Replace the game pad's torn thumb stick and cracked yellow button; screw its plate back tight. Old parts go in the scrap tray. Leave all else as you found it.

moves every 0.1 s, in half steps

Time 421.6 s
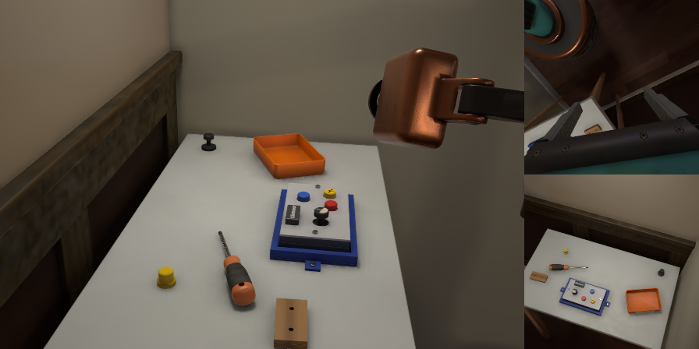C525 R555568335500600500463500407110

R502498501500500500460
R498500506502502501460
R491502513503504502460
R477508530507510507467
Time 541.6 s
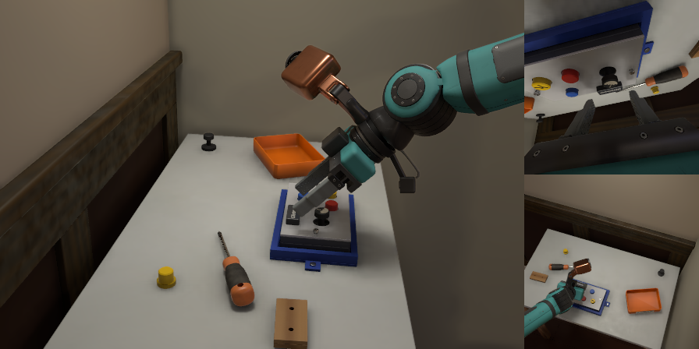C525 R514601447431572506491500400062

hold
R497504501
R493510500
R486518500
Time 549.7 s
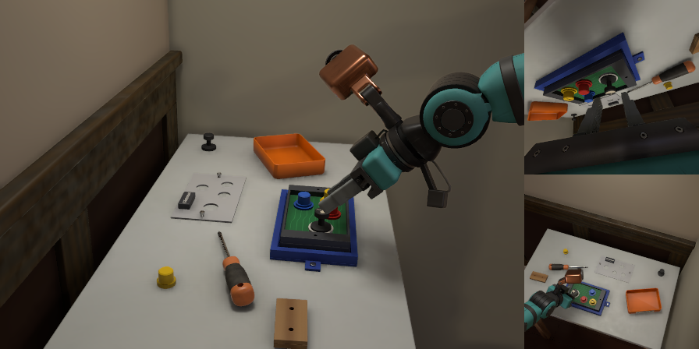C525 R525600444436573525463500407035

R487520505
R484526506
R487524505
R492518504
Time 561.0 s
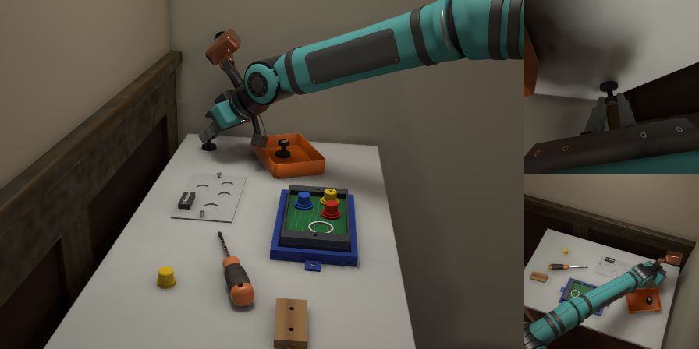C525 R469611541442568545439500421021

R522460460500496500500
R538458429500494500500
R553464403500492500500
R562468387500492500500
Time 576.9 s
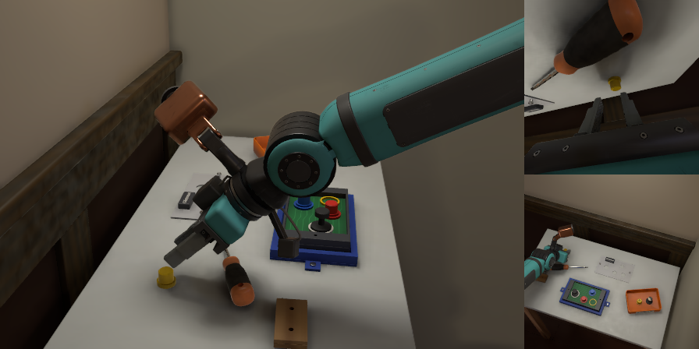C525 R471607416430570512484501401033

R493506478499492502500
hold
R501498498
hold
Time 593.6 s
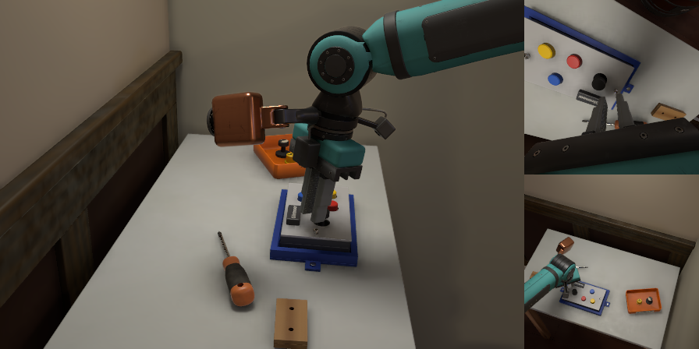C525 R520602437490599498554504416018

R511508491505476479500
R506506494503468488500
R505502496502452494500
R504502498501426498500
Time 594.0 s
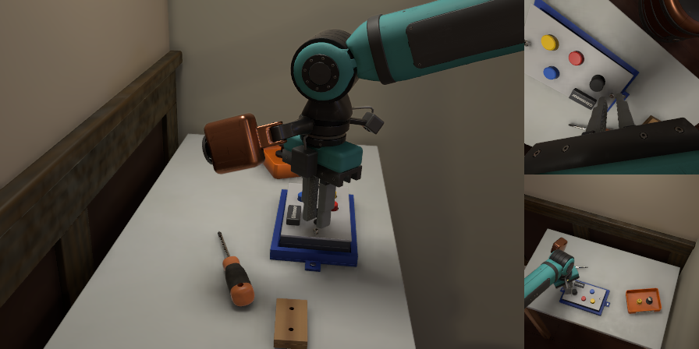C525 R521604436500600500570500428018

R501502498500402500500
R500502500500388500500
R500502500500382500500
R502502501498382499500
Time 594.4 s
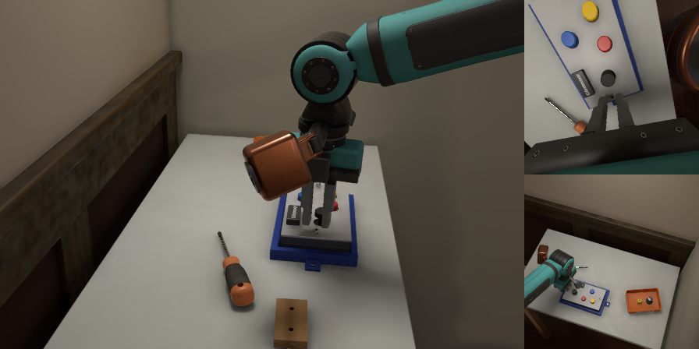C525 R521605436500600500599500484018

R503502499498384499500
R503500499498402499500
R501500498500424500500
R501500498500456500500
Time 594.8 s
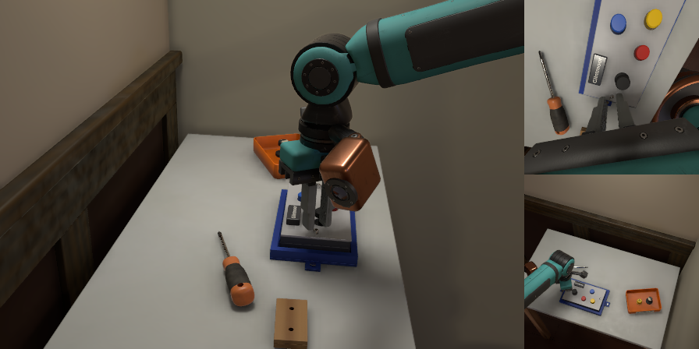C525 R521605436500600500589500545018

hold
hold
hold
R502500501500494500500
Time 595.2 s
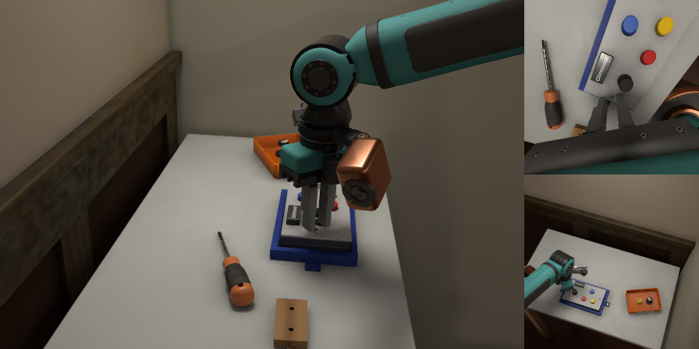C525 R521605436500600500585500553018

R502502501500484500500
R502506501500474500500
R502508501500468500500
R502510501500468500500
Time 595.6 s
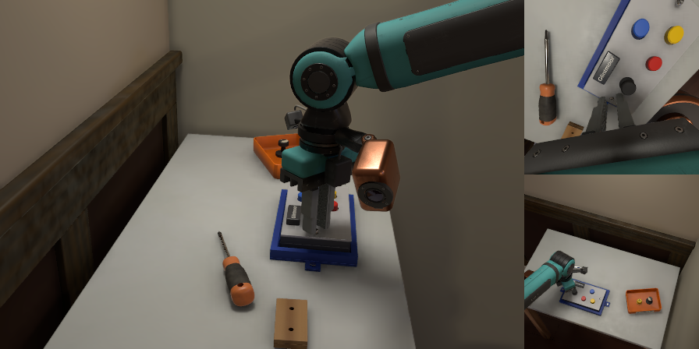C525 R521607436500600500576500565018

R502508501500472500500
hold
hold
hold
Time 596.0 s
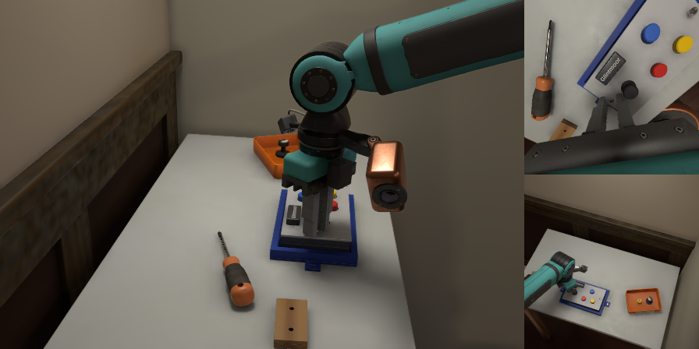C525 R521608436500600500569500572018

R501498498500500500483
hold
hold
hold
R503498499500504500500
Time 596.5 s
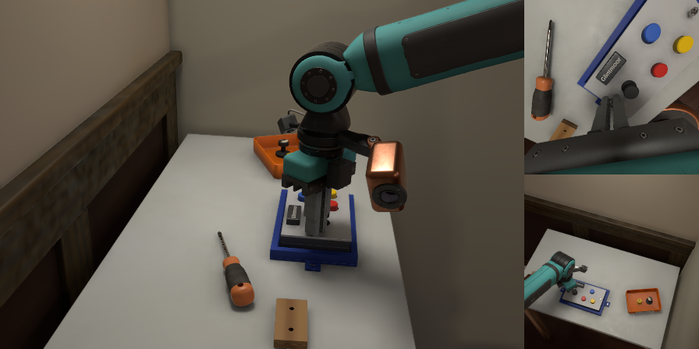C525 R521608436500600500569500572007

R503498499500522500500
R503498499500548500500
R503498499500586500500
R501498498500612500500
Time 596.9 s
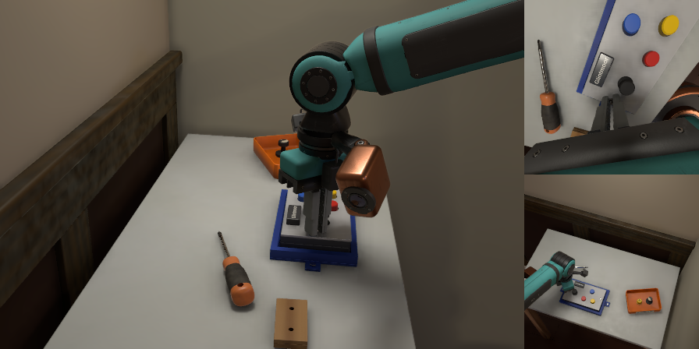C525 R521608436500600500589500545007

R501498498500630500500
R501498498500634500500
R503498499500636500500
R503498499500636500500
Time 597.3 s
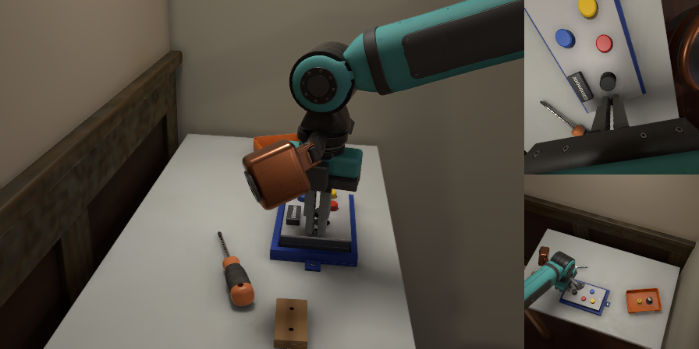C525 R521608436500600500594500465007

R503498499500634500500
R501498498500634500500
R500498500500634500500
R500498500500636500500
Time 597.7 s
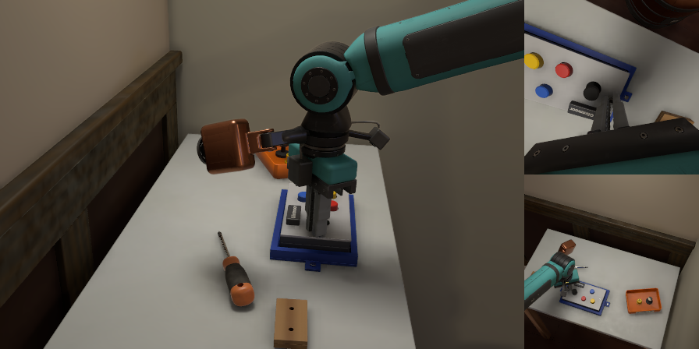C525 R521608436500600500538500407007

R500498500500636500500
R503498499500636500500
R503498499500636500500
R503498499500636500500
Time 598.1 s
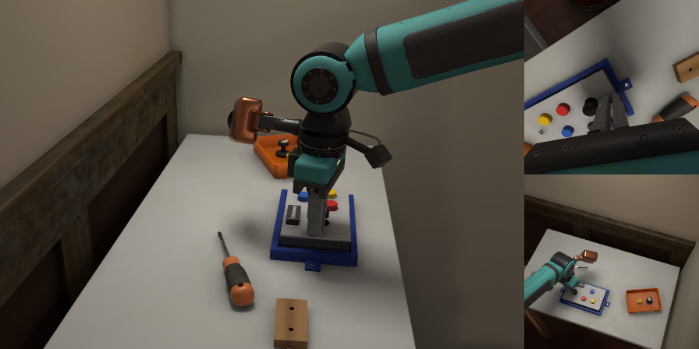C525 R521608436500600500457500410007

R503498499500634500500
R502498501500634500500
R502498501500634500500
R502498501500636500500
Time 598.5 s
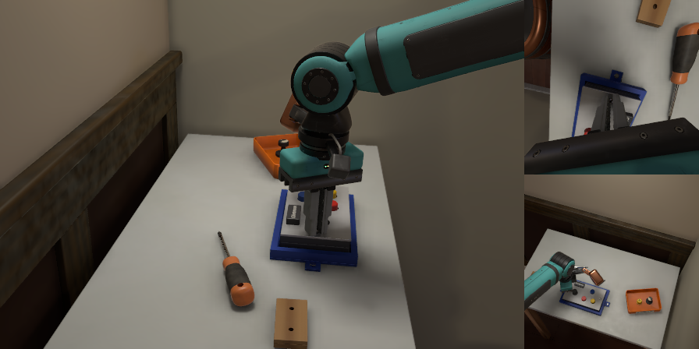C525 R521608436500600500404500471007

R501498498500636500500
R501498498500636500500
R503498499498636499500
R503498499498636499500
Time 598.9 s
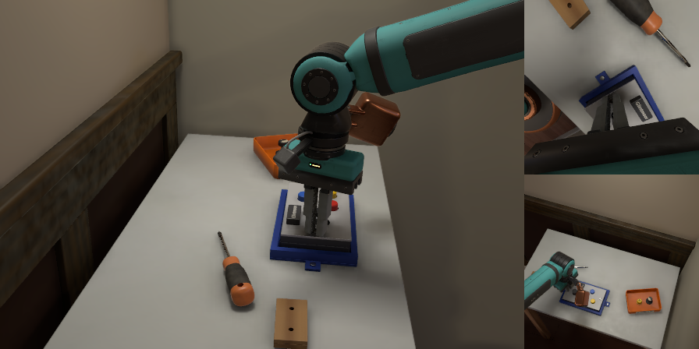C525 R521608436500600500414500552007

R503498499500634500500
R503498499500630500500
R503498499500612500500
R503498499498586499500
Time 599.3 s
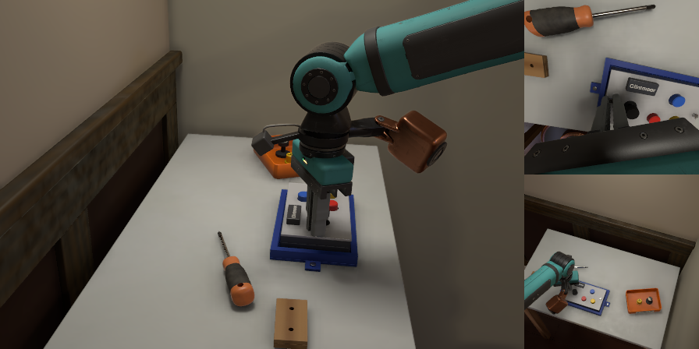C525 R521608436500600501473499596007

R503498499498550499500
hold
R503498499500506500500
hold
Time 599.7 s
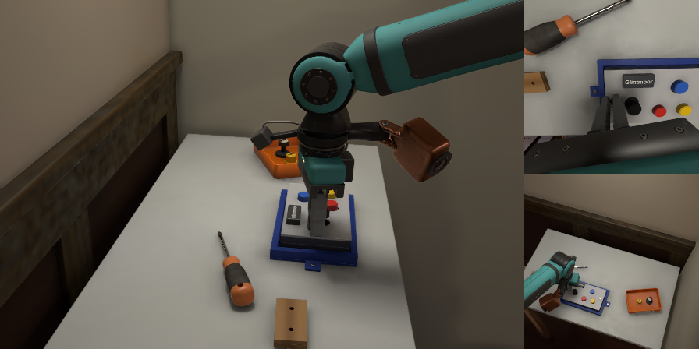C525 R521608436500600500489500599007

hold
R503498499500498500510
hold
hold
hold
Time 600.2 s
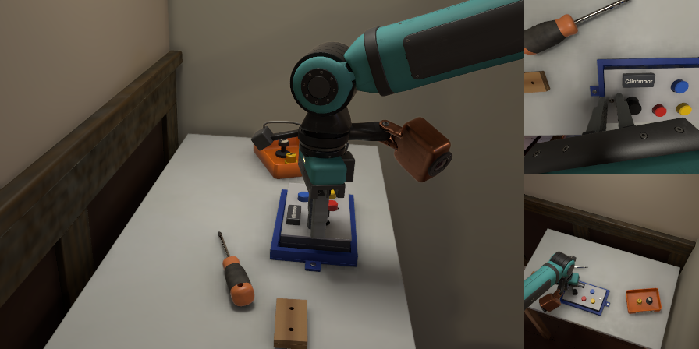C525 R521608436500600500489500599017

R501496498500496500500
R501496498500478500500
R501496498500452500500
R502498501500414500500
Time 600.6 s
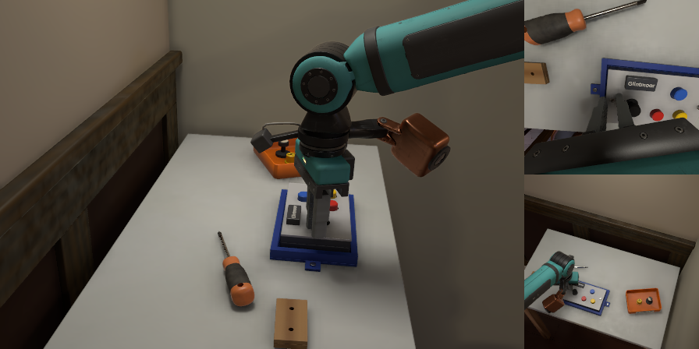C525 R521608436500600500472500596017

R502498501500386500500
R502498501500370500500
R501498498500366500500
R501498498500366500500
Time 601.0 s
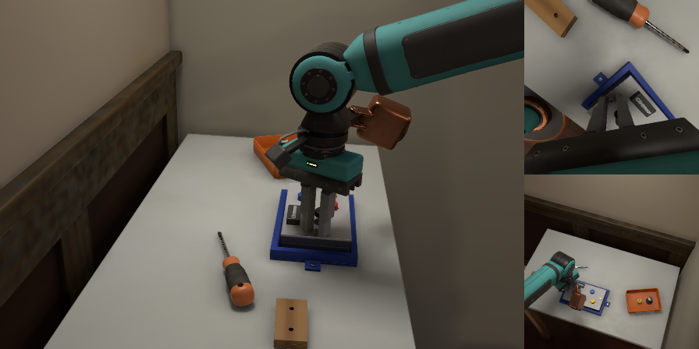C525 R521608436500600500412500548017

R501498498500364500500
R503498499502364501500
R503498499501364503500
R503496499501366503500
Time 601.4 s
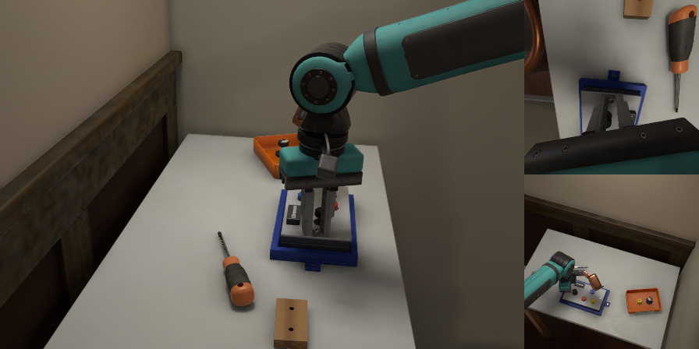C525 R521608436500600500405500467017

R500496500499366502500
R500498500500364500500
R500498500500364500500
R503498499500364500500
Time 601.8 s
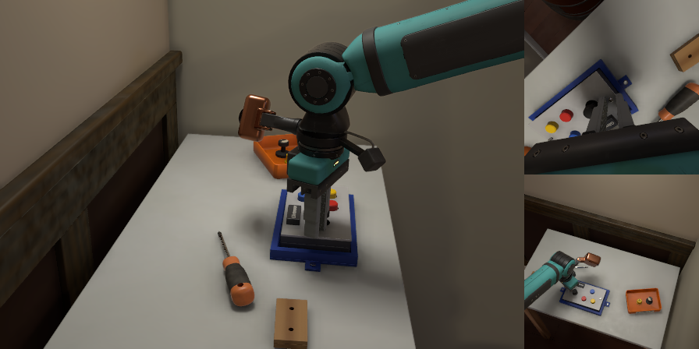C525 R521608436501600500461500408017

R503496499499366502500
R503498499499366502500
R503498499499364502500
R503498499499364502500
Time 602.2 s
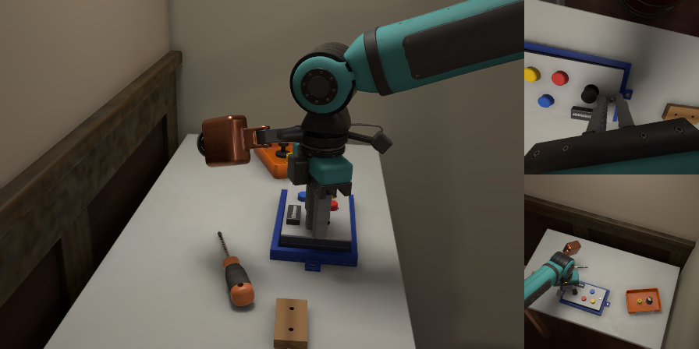C525 R521608436500600500541500409017

R500498500500364500500
R500498500500366500500
R500498500498366499500
R503498499498364499500
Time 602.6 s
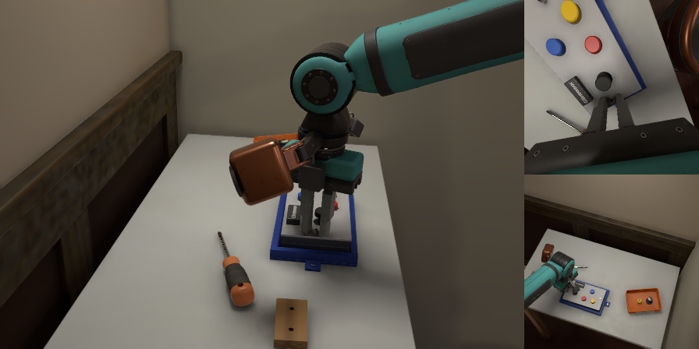C525 R521608436500600500595500469017

R503498499498364499500
R503498499500364500500
R502498501500370500500
R502498501500388500500
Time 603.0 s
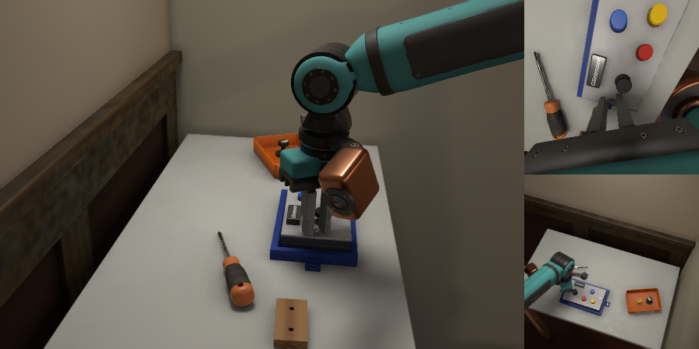C525 R521608436499600500587500548017

R500498500501414498500
R501498498501450498500
hold
hold
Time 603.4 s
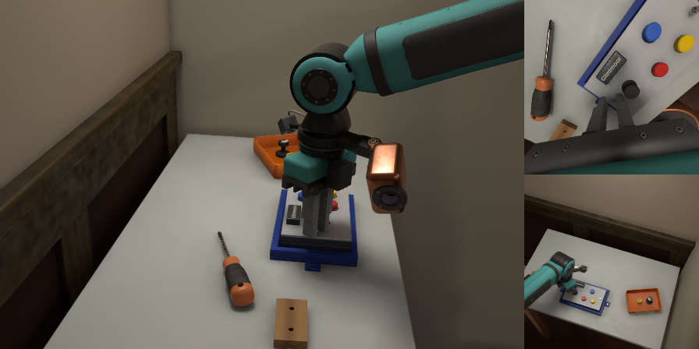C525 R521608436500600500569500573017

R503496499500500500500
R503496499500500500483
hold
R500498500
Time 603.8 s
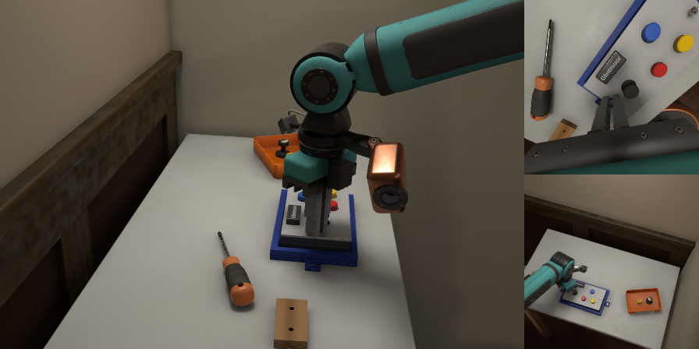C525 R521608436500600500569500573007

hold
R500498500500504500500
R503498499500524500500
R503498499500550500500
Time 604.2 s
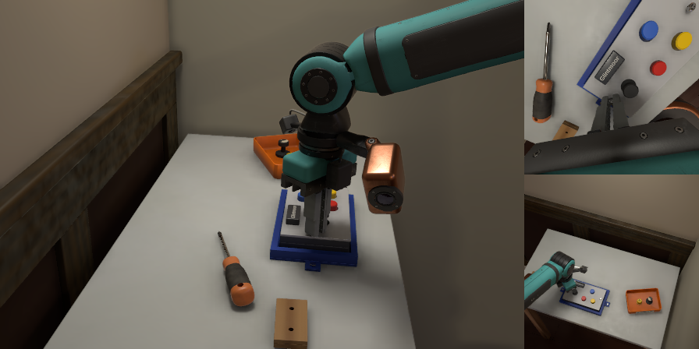C525 R521608436500600500574500567007

R503498499500584500500
R503498499500612500500
R503498499500628500500
R503498499499634502500
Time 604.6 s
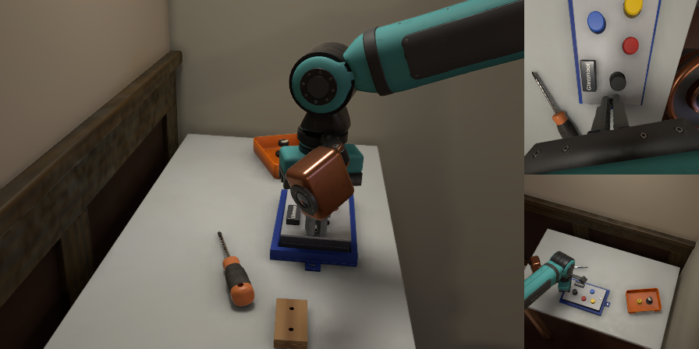C525 R521608436500600500600500506007

R503498499499634502500
R503498499500636500500
R500498500500636500500
R500498500500636500500
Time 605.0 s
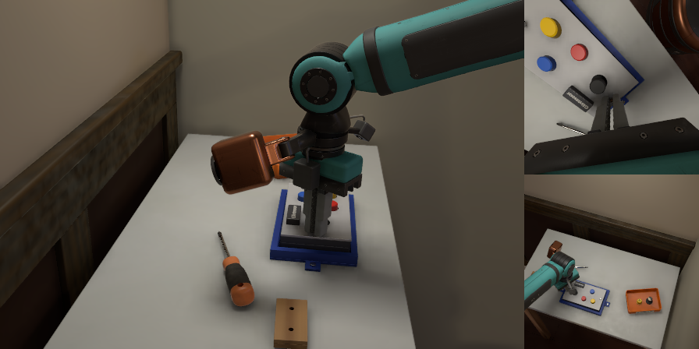C525 R521608436500600500572500430007

R503498499500636500500
R503498499500636500500
R503498499502634501500
R503498499500634500500
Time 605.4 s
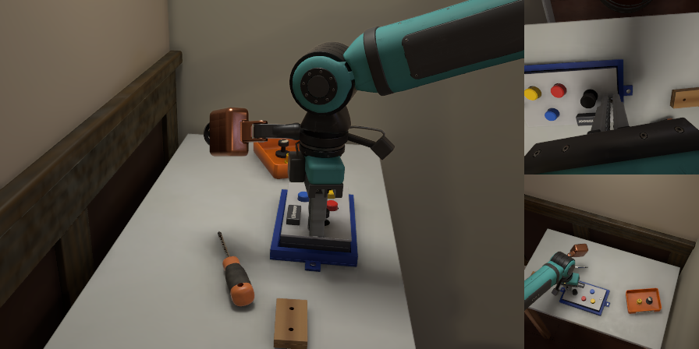C525 R521608436500600500497500400007

R503498499500634500500
R503498499500636500500
R501498498500636500500
R501498498500636500500
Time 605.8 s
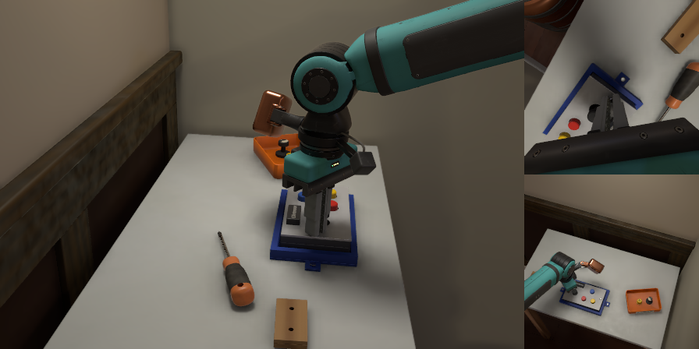C525 R521608436500600500424499435007

R501498498501634498500
R501498498500634500500
R501498498500636500500
R503498499500636500500
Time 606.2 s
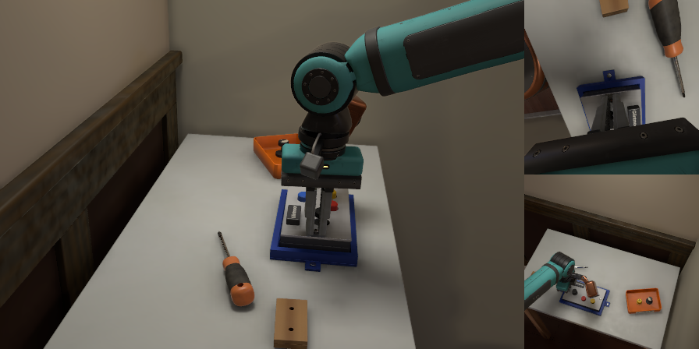C525 R521608436500600500401500513007

R501498498500636500500
R501498498500634500500
R500498500498634499500
R502498501498632499500
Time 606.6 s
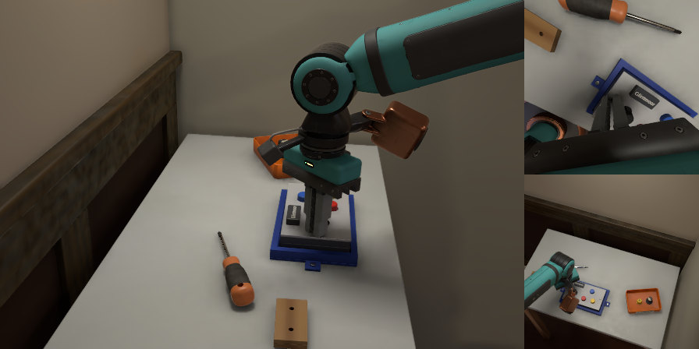C525 R521608436500600500442500582007

R502498501500612500500
R503498499500586500500
R503498499500550500500
hold
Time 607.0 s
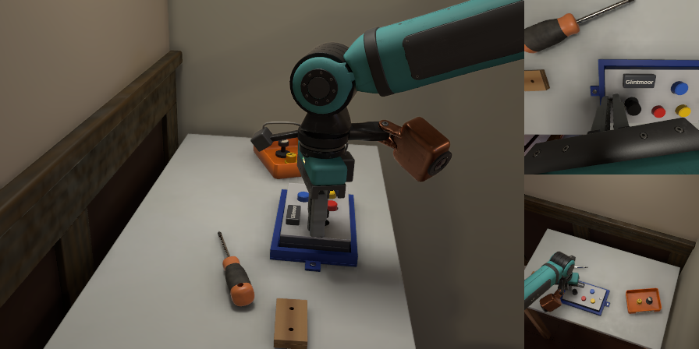C525 R521608436500600500488500599007

hold
hold
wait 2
R500498500500500500510
hold
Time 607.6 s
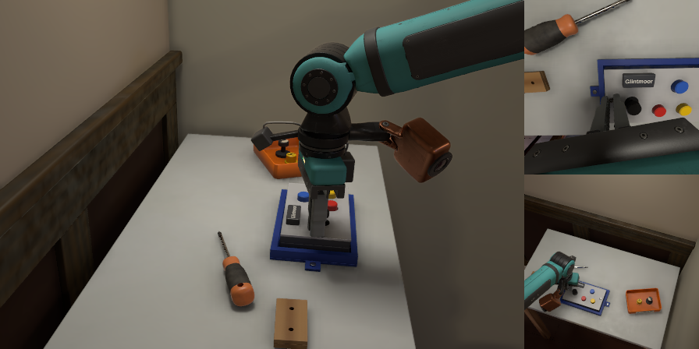C525 R521608436500600500489500599017

hold
hold
R503496499500488500500
R503496499500466500500
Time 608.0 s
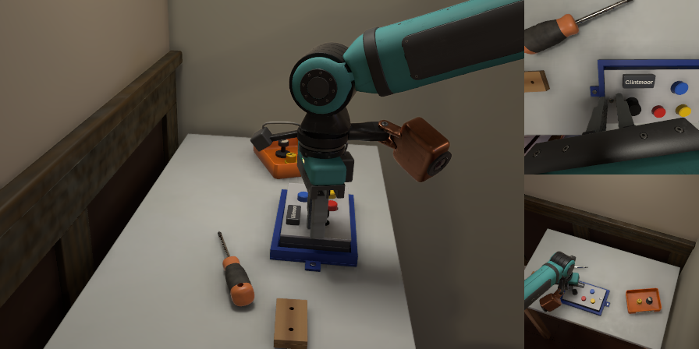C525 R521608436500600500485500599017

R503498499500432500500
R503498499500400500500
R501498498500378500500
R501498498500368500500
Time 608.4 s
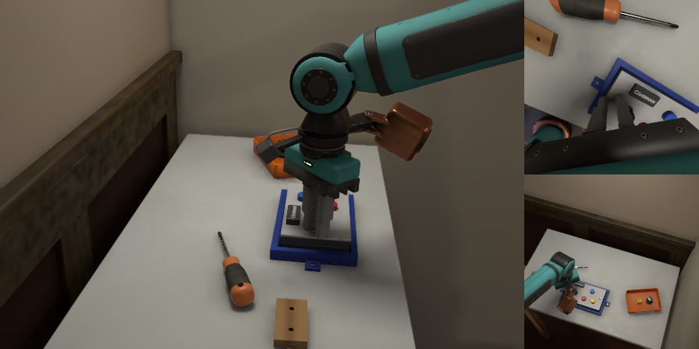C525 R521608436500600500431500573017

R501498498500364500500
R502498501500364500500
R502496501500364500500
R502496501502364501500
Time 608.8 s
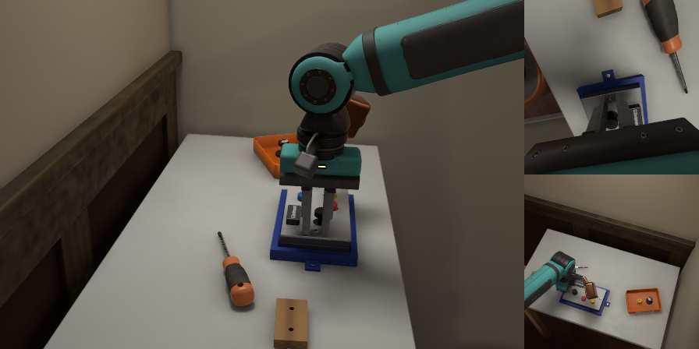C525 R521608436501600500400501498017

R501498498501364503500
R501498498501366503500
R503498499499366502500
R503498499500366500500
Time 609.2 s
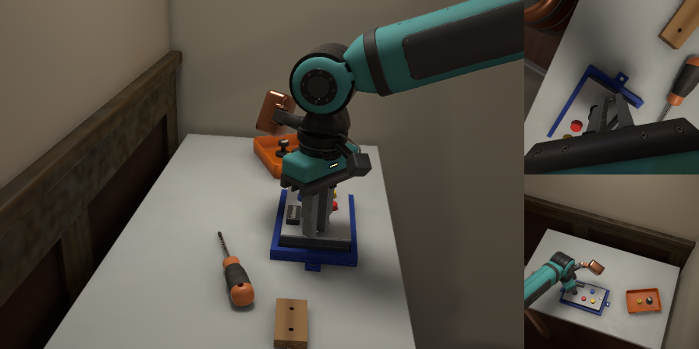C525 R521608436500600500434500425017

R503498499500364500500
R501498498500364500500
R500496500499364502500
R502496501499366502500
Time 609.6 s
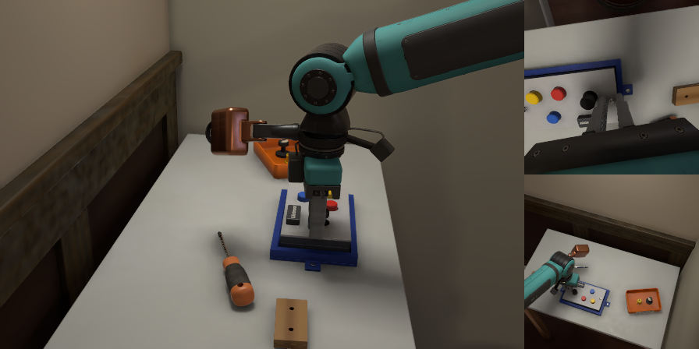C525 R521608436500600500512500401017

R502496501499366502500
R503498499500366500500
R501498498498364499500
R501498498498364499500
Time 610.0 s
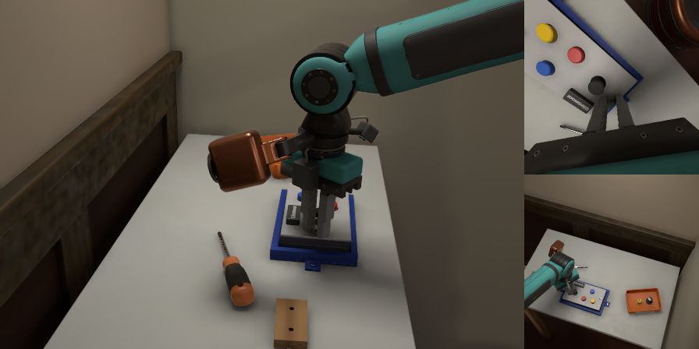C525 R521608436500600500581500441017

R502498501498364499500
R502498501500364500500
R503498499500364500500
R501498498498366499500
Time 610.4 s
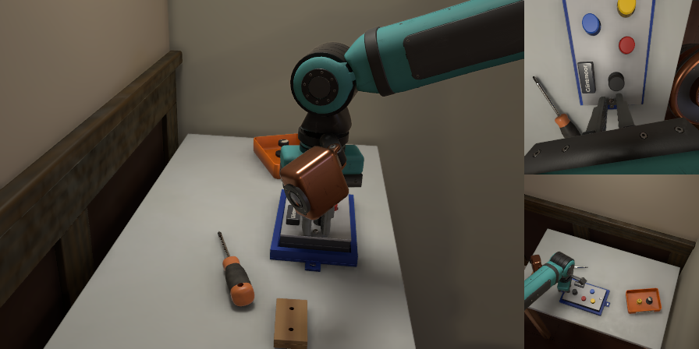C525 R521608436500600500598500521017

R501498498498378499500
R502498501498400499500
R502498501500432500500
hold
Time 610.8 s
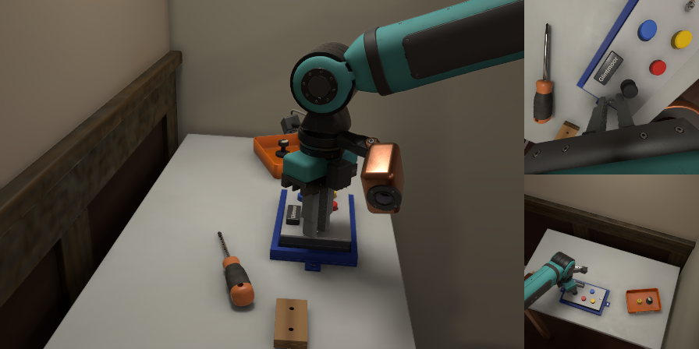C525 R521608436500600500570500571017

R501498498501488498500
hold
R501498498500500500500
hold
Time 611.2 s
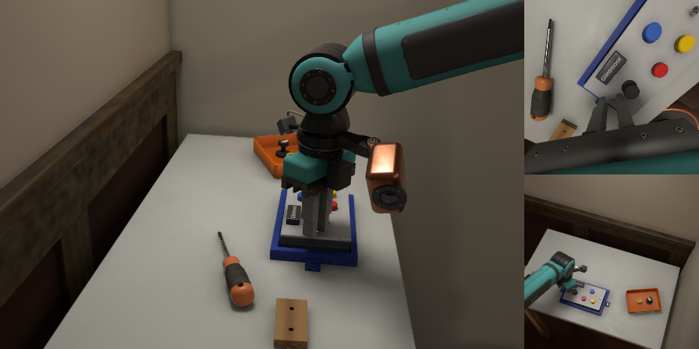C525 R521608436500600500569500573017

R503496499500500500483
R503496499500500500500
hold
R502498501
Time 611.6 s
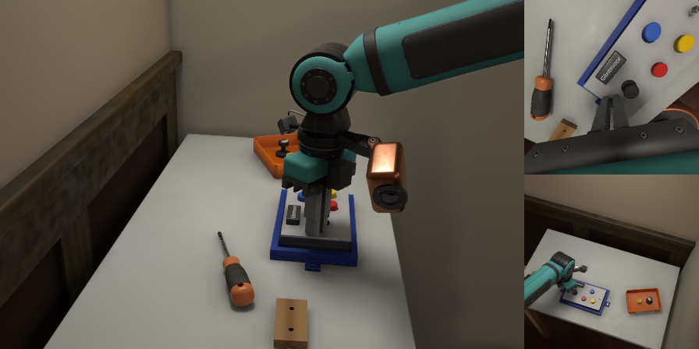C525 R521608436500600500569500573007

R502498501500514500500
R502498501500536500500
R500498500500568500500
R500498500500598500500
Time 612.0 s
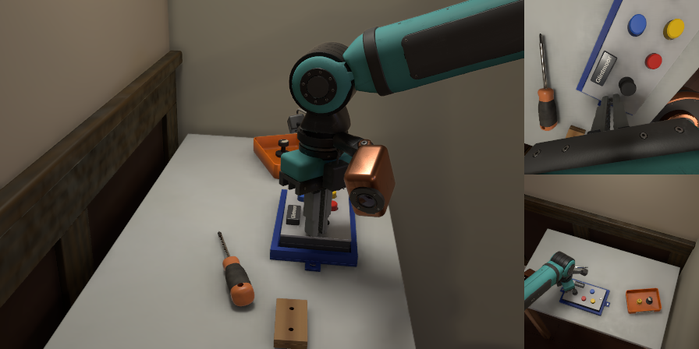C525 R521608436500600500585500552007

R501498498500622500500
R503498499500632500500
R503498499502636501500
R503498499500634500500
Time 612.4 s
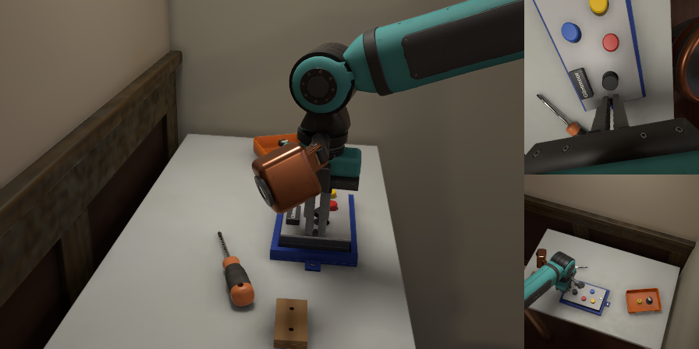C525 R521608436500600500597500475007

R503498499500636500500
R503498499500634500500
R503498499500636500500
R503498499500636500500
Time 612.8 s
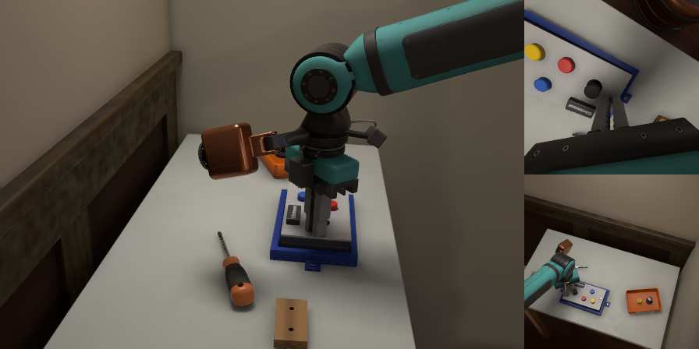C525 R521608436500600500547500412007

R503498499500636500500
R503498499500634500500
R503498499500634500500
R503498499500636500500
